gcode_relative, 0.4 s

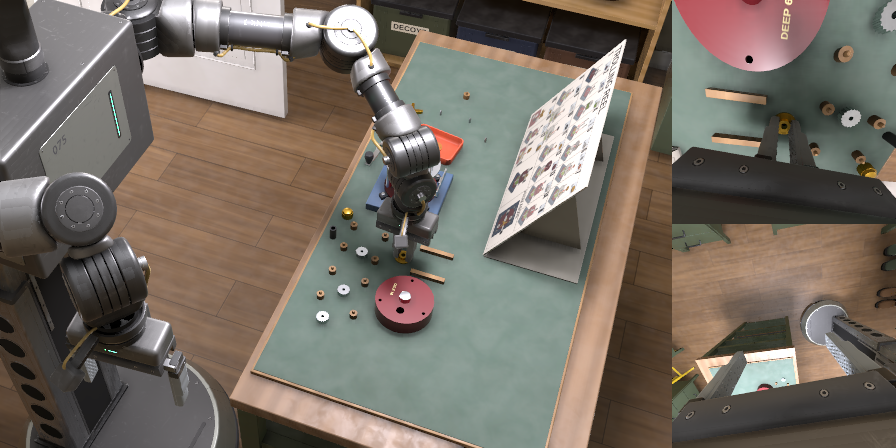R 441 -371 458, 0 0 -100, -99 -10 0, 110. L 594 291 27, 0 0 -100, -100 7 0, 15. Base. Camera 868 -813 1418, -23 61 -76, 93 37 2

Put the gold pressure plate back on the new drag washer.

T2 G91 G1 X-0.6 Y0.6 Z24.8 A0.0 B0.1 C-4.0 S8.7
